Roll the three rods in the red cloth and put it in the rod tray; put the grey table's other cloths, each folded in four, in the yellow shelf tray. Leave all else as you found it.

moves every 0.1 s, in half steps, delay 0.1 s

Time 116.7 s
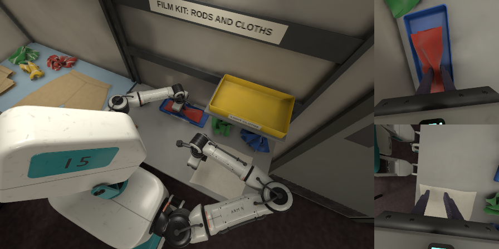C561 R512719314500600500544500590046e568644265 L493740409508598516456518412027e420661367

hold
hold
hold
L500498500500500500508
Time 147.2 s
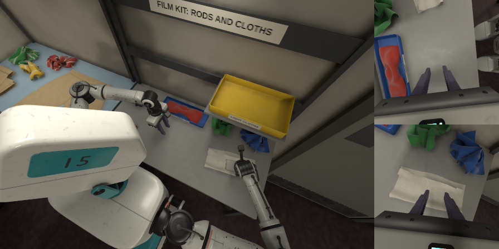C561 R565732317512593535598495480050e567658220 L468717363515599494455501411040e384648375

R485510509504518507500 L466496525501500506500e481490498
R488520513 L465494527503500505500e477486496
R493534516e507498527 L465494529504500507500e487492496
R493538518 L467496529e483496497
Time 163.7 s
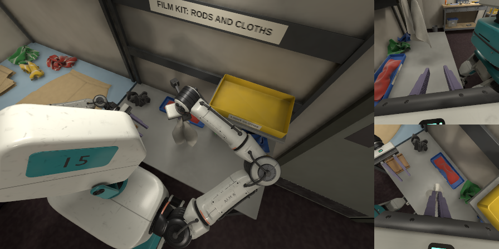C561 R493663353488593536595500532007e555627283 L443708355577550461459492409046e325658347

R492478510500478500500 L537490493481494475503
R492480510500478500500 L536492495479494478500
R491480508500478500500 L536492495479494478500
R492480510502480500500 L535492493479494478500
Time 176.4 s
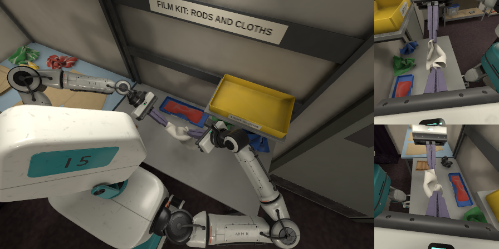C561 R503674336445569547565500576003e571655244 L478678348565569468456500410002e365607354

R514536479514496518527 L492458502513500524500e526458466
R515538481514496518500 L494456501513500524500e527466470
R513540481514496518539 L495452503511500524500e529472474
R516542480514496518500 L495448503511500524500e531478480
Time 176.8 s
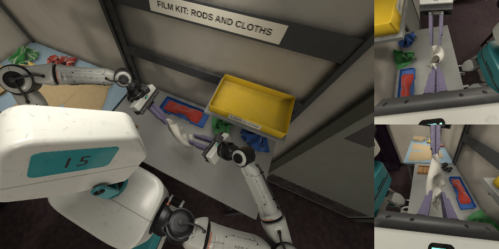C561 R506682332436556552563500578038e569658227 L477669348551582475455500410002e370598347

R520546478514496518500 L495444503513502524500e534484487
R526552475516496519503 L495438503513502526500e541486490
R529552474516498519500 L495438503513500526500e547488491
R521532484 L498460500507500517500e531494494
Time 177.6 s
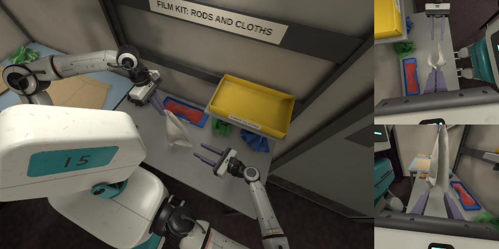C561 R513695325425536556560501580048e564656213 L475652349529595486455500411002e382593342

Re497506496
Re500504500
Re500504500
Re500502500
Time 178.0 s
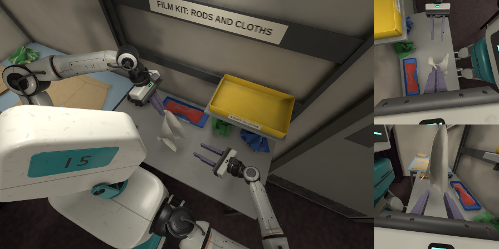C561 R513695325425536556560501580048e564656213 L475652349529594486455500411002e382593342

Re500500500
Re500500500
Re500500500
Re500500500
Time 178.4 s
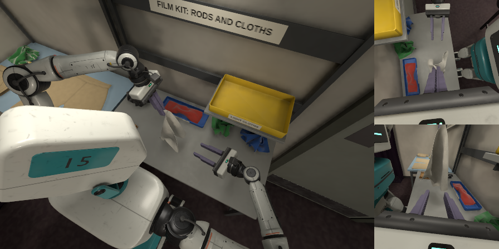C561 R513695325425536556560501580048e564657213 L475652349529594486455500411002e382593342

R505506497502500502503e500500498 L500492500501500504500
R523532483508498509500e493526487 L498460502507500513500e533490491
R535550473513498516500 L498436500510500520500e550488486
R534548475 L498454498507500515500e538492488
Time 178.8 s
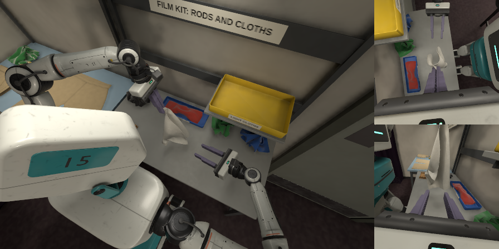C561 R514697324425534557560500580048e564657213 L475646349523597488455500411002e385592341

R523540481 Le515498495
R510524490506498509500
hold
hold
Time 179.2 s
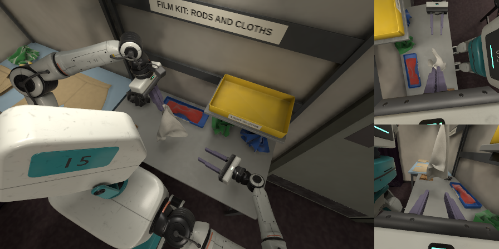C561 R518702321422525557559500580051e563660212 L474643349519598490455500411002e390591339

hold
hold
hold
hold
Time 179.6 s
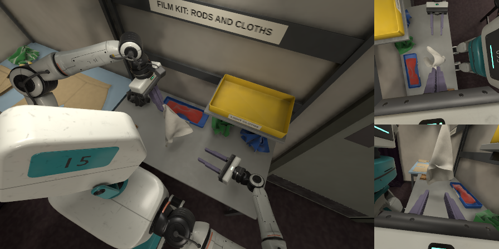C561 R518702321422526557559500581051e563660212 L474643349519598490455500411002e390591339

hold
hold
hold
hold
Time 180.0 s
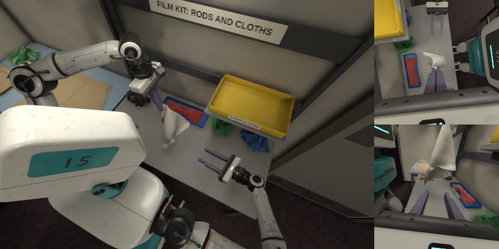C561 R518702321422526557559500581051e563660212 L474643349519598490455500411002e390591339

hold
hold
hold
hold
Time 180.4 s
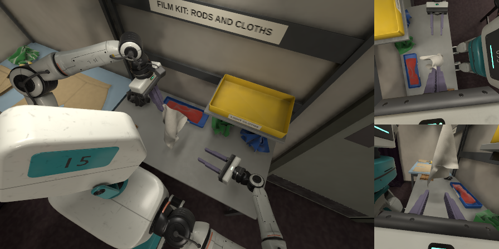C561 R518702321422526557559500581051e563660212 L474643349519598490455500411002e390591339

hold
hold
hold
hold
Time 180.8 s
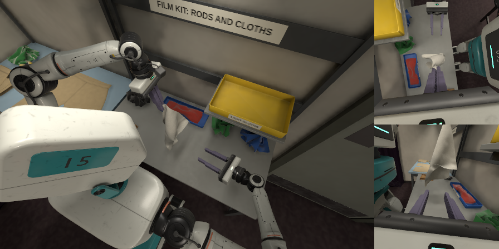C561 R518702321422526557559500581051e563660212 L474643349519598490455500411002e390591339

hold
hold
hold
hold
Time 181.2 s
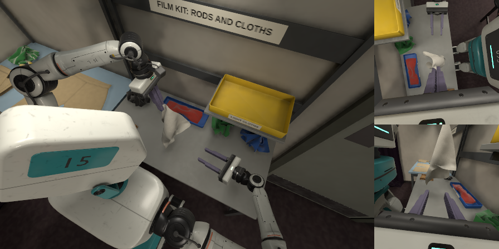C561 R518702321422526557559500581051e563660212 L474643349519598490455500411002e390591339

hold
hold
hold
hold
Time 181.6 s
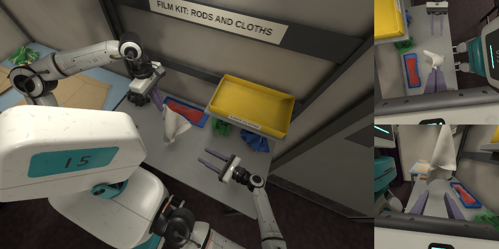C561 R518702321422526557559500581051e563660212 L474643349519598490455500411002e390591339

hold
hold
hold
hold
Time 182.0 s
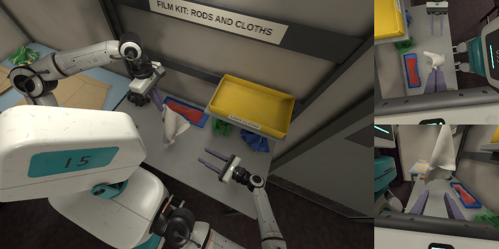C561 R518702321422526557559500581051e563660212 L474643349519598490455500411002e390591339

hold
hold
hold
hold
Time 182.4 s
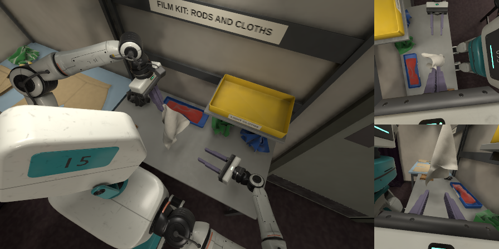C561 R518702321422526557559500581051e563660212 L474643349519598490455500411002e390591339

hold
hold
hold
hold
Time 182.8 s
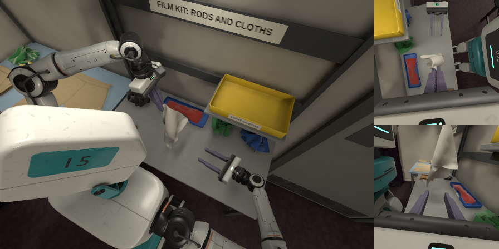C561 R518702321422526557559500581051e563660212 L474643349519598490455500411002e390591339

hold
hold
hold
hold
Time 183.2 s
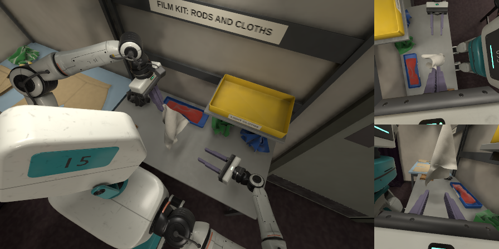C561 R518702321422526557559500581051e563660212 L474643349519598490455500411002e390591339

hold
hold
hold
hold
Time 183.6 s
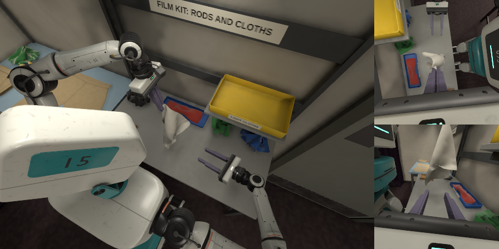C561 R518702321422526557559500581051e563660212 L474643349519598490455500411002e390591339

hold
hold
hold
hold
